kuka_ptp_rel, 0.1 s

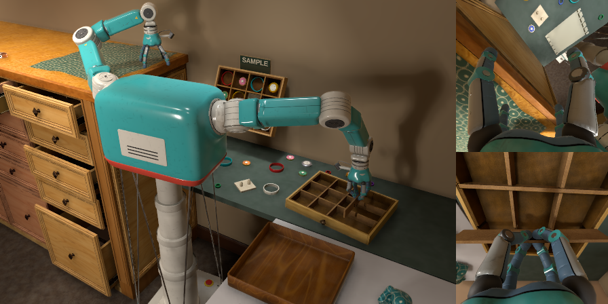R joints 58 102 -106 89 103 -46 51, 263 -678 88, -6 -10 -99, 54 -84 5, 5, tips 0 -9 122, 10 0 122, 0 9 122, -10 0 121. L joints 98 76 -60 106 -63 109 -31, 385 289 461, 0 0 -100, 0 -100 0, 126, tips 0 73 123, 73 0 123, 0 -73 123, -73 0 123. Torso joints 539. Base. Camera -1083 -797 1021, 78 38 -50, 43 -90 -2

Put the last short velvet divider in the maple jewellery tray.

R: PTP_REL {A1 -0.48, A2 -0.22, A3 0.02, A4 -1.03, A5 0.92, A6 0.37, A7 -0.56}
R: GRIP(0.0)
L: PTP_REL {A1 0.01, A2 0.03, A3 0.02, A4 0.06, A5 0.03, A6 0.00, A7 0.04}
